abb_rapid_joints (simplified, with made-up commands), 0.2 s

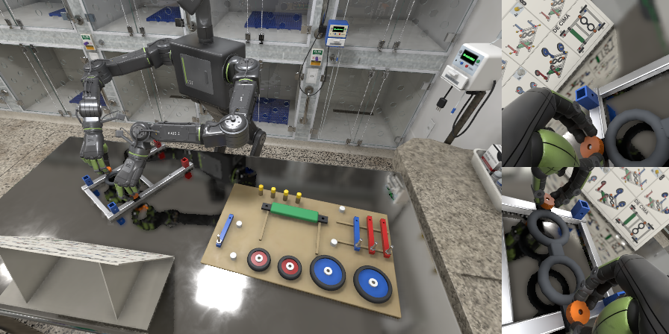R joints 79 37 -86 91 70 -49 18, 569 -88 43, 3 3 -100, 77 64 4, 20, tips 14 30 124, 24 65 125, 7 64 124, -10 40 61, -21 39 55. L joints 79 28 -86 90 43 -75 73, 597 101 44, 4 1 -100, -99 -10 -4, 18, tips 18 -30 124, 24 -63 125, 6 -64 125, -10 -40 61, -21 -40 55. Torso joints 439. Base. Camera 870 755 725, -61 -38 -69, -54 84 1
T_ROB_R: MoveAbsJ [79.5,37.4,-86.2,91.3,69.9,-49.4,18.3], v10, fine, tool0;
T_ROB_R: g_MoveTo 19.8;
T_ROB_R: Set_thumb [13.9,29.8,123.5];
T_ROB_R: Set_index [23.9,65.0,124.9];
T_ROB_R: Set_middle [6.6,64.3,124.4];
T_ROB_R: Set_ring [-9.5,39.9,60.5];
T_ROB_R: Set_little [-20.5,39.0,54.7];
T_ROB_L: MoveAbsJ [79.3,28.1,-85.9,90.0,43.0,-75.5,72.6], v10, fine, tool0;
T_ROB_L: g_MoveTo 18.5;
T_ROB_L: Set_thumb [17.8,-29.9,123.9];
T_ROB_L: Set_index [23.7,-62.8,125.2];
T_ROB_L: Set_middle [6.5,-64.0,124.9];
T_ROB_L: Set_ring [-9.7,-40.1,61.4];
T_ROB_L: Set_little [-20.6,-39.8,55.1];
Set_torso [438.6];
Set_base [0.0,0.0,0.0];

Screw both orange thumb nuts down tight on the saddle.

T_ROB_R: MoveAbsJ [79.3,35.4,-86.7,96.5,51.9,-59.5,49.4], v150, fine, tool0;
T_ROB_R: g_MoveTo 4.2;
T_ROB_R: Set_thumb [17.1,42.8,119.6];
T_ROB_R: Set_index [22.9,58.8,123.4];
T_ROB_R: Set_middle [6.0,59.0,122.0];
T_ROB_R: Set_ring [-9.6,39.9,58.4];
T_ROB_R: Set_little [-20.6,39.5,52.7];
T_ROB_L: MoveAbsJ [80.0,33.1,-86.7,89.6,52.1,-60.4,51.0], v100, fine, tool0;
T_ROB_L: g_MoveTo 3.3;
T_ROB_L: Set_thumb [16.1,-45.5,119.2];
T_ROB_L: Set_index [22.5,-55.0,123.1];
T_ROB_L: Set_middle [6.3,-57.1,122.4];
T_ROB_L: Set_ring [-9.8,-40.1,58.4];
T_ROB_L: Set_little [-20.4,-39.8,54.0];
